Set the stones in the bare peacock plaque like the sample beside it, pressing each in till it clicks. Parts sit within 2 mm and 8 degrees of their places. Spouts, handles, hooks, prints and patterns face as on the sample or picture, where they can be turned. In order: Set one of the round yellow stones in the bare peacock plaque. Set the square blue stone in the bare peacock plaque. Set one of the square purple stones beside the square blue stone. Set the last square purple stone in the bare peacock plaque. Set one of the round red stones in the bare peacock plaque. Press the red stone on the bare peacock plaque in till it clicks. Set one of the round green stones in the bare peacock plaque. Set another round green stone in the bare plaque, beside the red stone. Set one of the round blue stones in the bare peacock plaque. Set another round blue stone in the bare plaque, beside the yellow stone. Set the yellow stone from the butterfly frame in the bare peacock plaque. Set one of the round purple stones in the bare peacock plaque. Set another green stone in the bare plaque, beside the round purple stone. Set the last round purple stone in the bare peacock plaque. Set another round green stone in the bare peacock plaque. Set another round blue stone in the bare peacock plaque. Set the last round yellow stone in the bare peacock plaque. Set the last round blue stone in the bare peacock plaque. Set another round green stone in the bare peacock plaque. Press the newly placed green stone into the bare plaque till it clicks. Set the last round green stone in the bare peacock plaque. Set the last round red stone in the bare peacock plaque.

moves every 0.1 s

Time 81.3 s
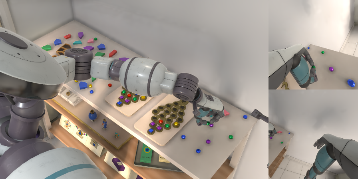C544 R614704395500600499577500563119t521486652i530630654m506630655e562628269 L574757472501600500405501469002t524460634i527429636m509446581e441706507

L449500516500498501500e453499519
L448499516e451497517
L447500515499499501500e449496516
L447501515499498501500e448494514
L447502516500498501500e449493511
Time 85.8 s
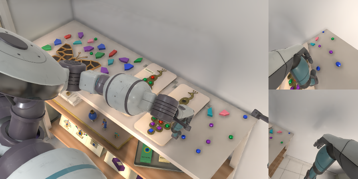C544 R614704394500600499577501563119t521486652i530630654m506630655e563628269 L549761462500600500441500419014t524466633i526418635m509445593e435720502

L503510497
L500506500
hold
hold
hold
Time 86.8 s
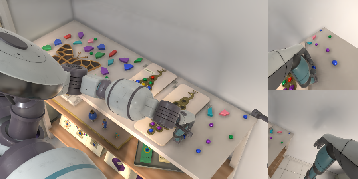C544 R614704395500600499577500563119t521486652i530630654m506630655e562628269 L550767461500600500439500421006t524461634i526424636m509445593e435722501

L501504500t500499500i501505500
L501503500t500498500i500506500
L500502500t500496500i500506500
Lt500499500i500502500
Lt500498498i500502498m500500499
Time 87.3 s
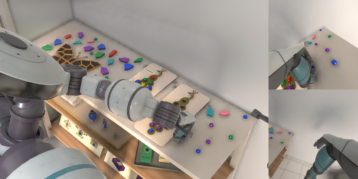C544 R614704395500600499577500563119t521486652i530630654m506630655e562628269 L550768461500600499439500421003t524461634i527429637m509445593e435722500

Lt501496497i501504497m500500497
Lt501494497i501505496m500501496
Lm500500496
L500497500t501493497i501506497m500500496
L500493500m500500496e502494503
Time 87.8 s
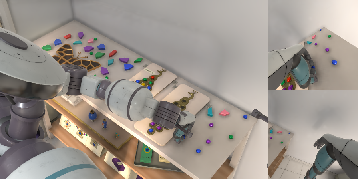C544 R614704395500600499577500563119t521486652i530630654m506630655e563628269 L550767461500600499439500421003t524461633i527429635m509445587e435722500

L500486501m500500496
L498481503
L493480508m500500496
L488482516
L481488526m500500496e476488516
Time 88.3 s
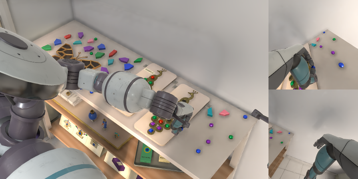C544 R614705394500600499577500563119t521486652i530630654m506630655e562628269 L546758466500600500439500421003t524461633i527429636m509446582e433718504

L475493533e466487519
L471498539e459488519
L470502539500501500500m500499499e456489517
L472504536e459490513
L477506530e465492509
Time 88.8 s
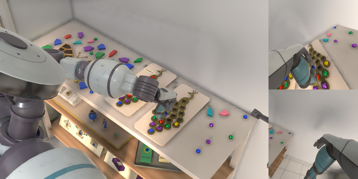C544 R614704395500600499577500563119t521486652i530630654m506630655e562628269 L532758486501600500438500422004t524461633i527429636m509445579e412712514

L484506521
L490505512
L496502506
hold
L500500500
hold
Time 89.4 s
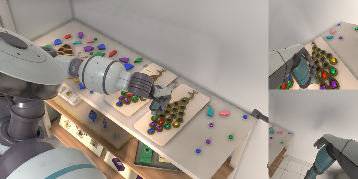C544 R614704395500600499577500563119t521486652i530630654m506630655e562628269 L528760491500600500438500422004t524461633i527429636m509445579e404710515

Lt501491497i502508496
L503501498t501486494i502513493m500500501
L505503496t502482492i503516491
L505505495
L505506495i503517490m500500499
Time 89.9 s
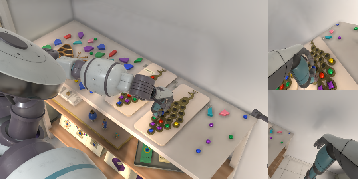C544 R614704395500600499577500563119t521486652i530630654m506630655e563628269 L530761489500600500438500421002t524460634i530429636m509445580e406712514

L503506497
L501506500i500518489
L499506501
L499506500
L500507500
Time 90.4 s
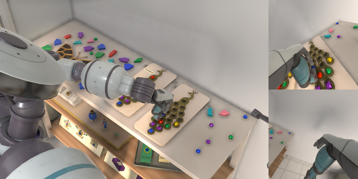C544 R614704395500600499577500563119t521486652i530630654m506630655e563628269 L530764489500600500438500421003t524460634i527429636m509445579e406713513

L500509499
L500513499
L500515499
L500516498
L499517498e500502499
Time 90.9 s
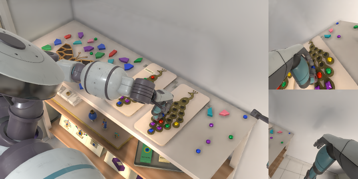C544 R613704394500600499577500563119t521486652i530630654m506630655e563628269 L530765489501600500438501421004t523461633i527429635m509445579e406714513

hold
Li503517491
hold
L500516498
Lt502487496i498514493
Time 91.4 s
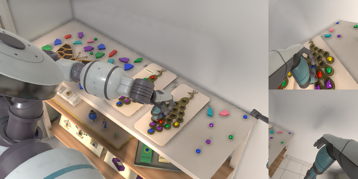C544 R613704394500600499577500563119t521486652i530630654m506630655e563628269 L530765489502600500438501421002t524460631i534430635m509445579e406713514

L502511498t501496499i497506498
L502506498t500501500i498500500
L501497498i499499500
L502488497500501501500t502501501
L507481490500503501500t501502501i500498500
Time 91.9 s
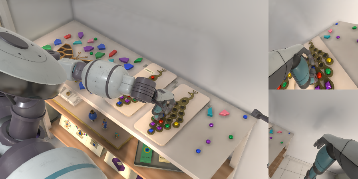C544 R614704395500600499577501563119t521486652i530630654m506630655e563628269 L531762488500600500437500422004t524461632i531428635m509445579e407713514

L512482482500506500500t501505501i498493500m500501505
L521490471500509500500t500508502i498489500m500502509e525499497
L527497463500511500500t500506501i496491500m500501511e532502493
L530499459500512500500t500502500e535504490
L531499458500513500500t500499500i497499500m499499505e535505488
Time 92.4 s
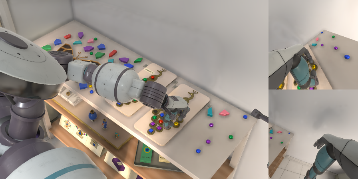C544 R614704395500600499577501563119t521486652i530630654m506630655e562628269 L544758470500600500424500435016t524468633i527417635m509446590e421713511

L530501457500513500500t500498500e535505487
L530500458500513500500m500500502e535504486
L530501458500513500500e534503486
L529503460500512499500m500500501e532503485
L523508467499510499500e524505486
